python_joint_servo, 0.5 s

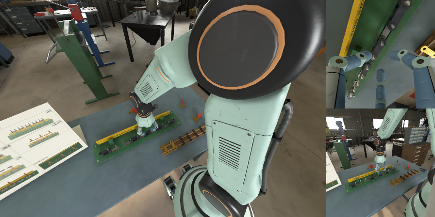R joints -17 9 126 1 37 -162, 335 121 88, -1 5 -100, -100 3 1, 38, tips 0 -27 147, 24 13 146, -23 14 146. Torso joints 261. Base. Head -28 52. Camera 39 175 643, 54 -29 -79, -47 -88 0
arm.servo_j([-0.302, 0.150, 2.202, 0.009, 0.642, -2.822])
arm.gripper.move(0.038)
arm.move_thumb(0.000, -0.027, 0.147)
arm.move_index(0.024, 0.013, 0.146)
arm.move_middle(-0.023, 0.014, 0.146)
torso.move(0.261)
base.move(0.000, 0.000, 0.000)
head.move(-0.489, 0.907)

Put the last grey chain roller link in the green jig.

arm.servo_j([-0.305, 0.131, 2.207, 0.008, 0.654, -2.818])
arm.gripper.move(0.039)
arm.move_index(0.023, 0.013, 0.146)
base.move(-0.006, 0.000, 0.000)
